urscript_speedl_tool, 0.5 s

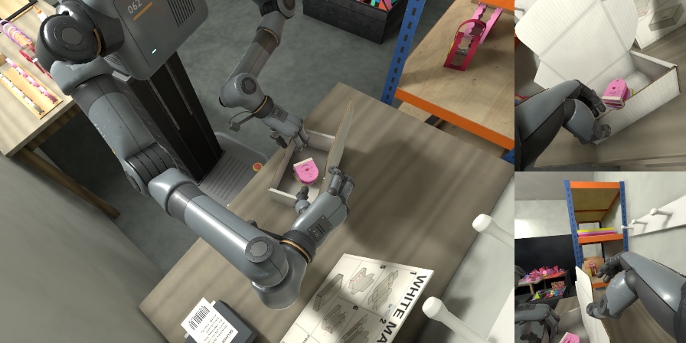R 38 601 287, 4 56 83, 86 -44 25, 53, tips 17 12 124, 27 82 124, 6 82 125, -13 40 66. L -19 803 510, 12 99 -7, -91 14 39, 25, tips 17 -25 123, 25 -68 124, 6 -67 125, -13 -40 67. Base. Camera 869, -13 87 47, 99 15 0

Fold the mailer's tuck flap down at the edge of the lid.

speedl(in_tool([0.000, 0.000, 0.000, 0.00, 0.00, 0.00]), a=5) # right
rq_move(111) # right
set_thumb([0.000, 0.000, 0.000]) # right
set_index([0.000, 0.000, 0.000]) # right
set_middle([0.000, 0.000, 0.000]) # right
set_ring([0.000, 0.000, 0.000]) # right
speedl(in_tool([0.000, 0.002, 0.012, 0.00, 0.00, 0.00]), a=5) # left
rq_move(194) # left
set_thumb([0.000, -0.003, 0.000]) # left
set_index([0.000, 0.005, 0.000]) # left
set_middle([0.000, 0.005, 0.001]) # left
set_ring([0.000, 0.000, 0.000]) # left
set_base([0.000, 0.000, 0.000])
